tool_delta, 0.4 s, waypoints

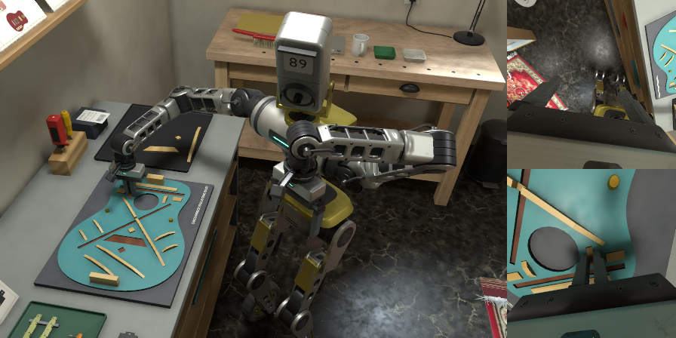R -400 1147 1250, 0 100 0, -98 0 17, 9. L 112 756 757, 0 100 0, -67 0 74, 110. Base. Camera 1181, 2 64 77, 100 -3 0

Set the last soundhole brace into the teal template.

R500500501500500500515 L500500500 B500500500
